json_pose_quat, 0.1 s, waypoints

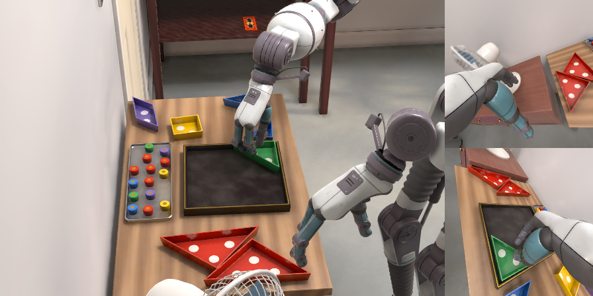R 481 -221 66, -9 -3 -100, 90 42 -9, 14, tips 21 41 153, 29 76 154, 5 76 154. L 591 317 247, 0 0 -100, -100 0 0, 119, tips 21 13 152, 30 -130 154, 6 -130 154. Base. Camera 1117 1041 1132, -31 -73 -61, -91 40 -1
{"right": {"position": [0.481, -0.221, 0.066], "rotation": [0.030, -0.539, -0.841, 0.036], "gripper": 0.014, "thumb": [0.021, 0.041, 0.153], "index": [0.029, 0.076, 0.154], "middle": [0.005, 0.076, 0.154]}, "left": {"position": [0.591, 0.317, 0.247], "rotation": [0.000, 0.707, -0.707, 0.000], "gripper": 0.119, "thumb": [0.021, 0.013, 0.152], "index": [0.030, -0.130, 0.154], "middle": [0.006, -0.130, 0.154]}, "base": [0.000, 0.000, 0.000]}

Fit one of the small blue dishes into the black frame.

{"right": {"position": [0.470, -0.267, 0.079], "rotation": [0.031, -0.538, -0.841, 0.037], "gripper": 0.015, "index": [0.030, 0.075, 0.154]}, "left": {"position": [0.591, 0.317, 0.248]}}
